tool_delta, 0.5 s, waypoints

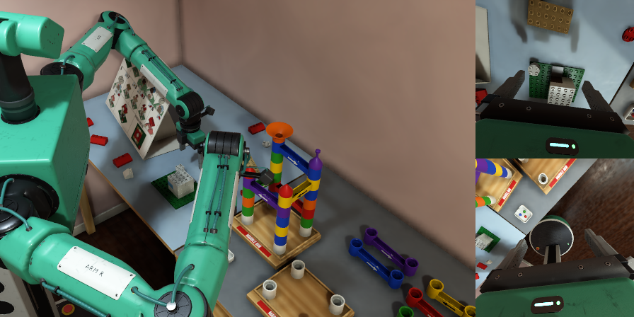R -14 866 793, 0 100 0, 8 0 -100, 110. L -134 1126 1318, 0 100 0, 60 0 -80, 110. Base. Camera 1234, 1 65 76, 100 -2 0

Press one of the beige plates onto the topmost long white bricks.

R500500500500500500500 L603467547500500504500 B500500500
